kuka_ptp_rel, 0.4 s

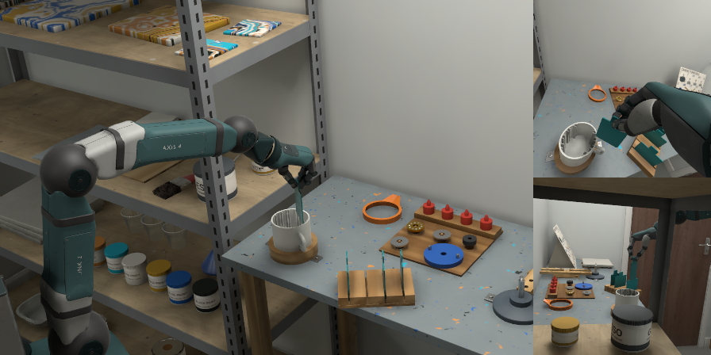R joints -9 3 101 30 29, 608 113 218, 16 32 -93, 97 -24 9, 0, tips 15 41 124, 23 54 125, 7 53 125. Torso joints 478. Base. Camera -123 -1326 1074, 37 81 -46, 88 -46 -10

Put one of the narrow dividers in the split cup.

PTP_REL {A1 -5.63, A2 0.40, A3 2.42, A4 -2.61, A5 0.19}
